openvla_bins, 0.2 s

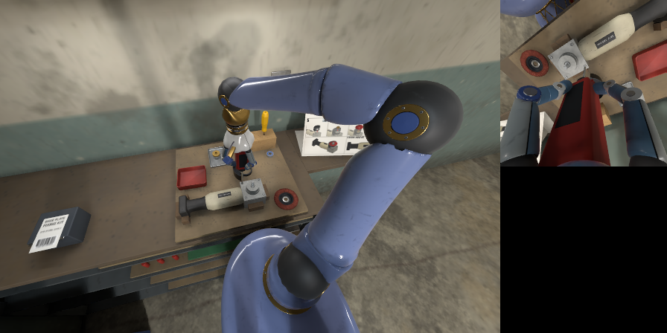R -30 -16 631, 3 60 80, -69 -56 45, 38, tips 0 -28 145, 19 13 144, -26 16 146. Base. Head -14 52. Camera 695, 0 -62 -78

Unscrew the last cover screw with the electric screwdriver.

128 128 128 128 128 128 43 128 128 128 128 128 128 128 128 128 128 128 128 128 128
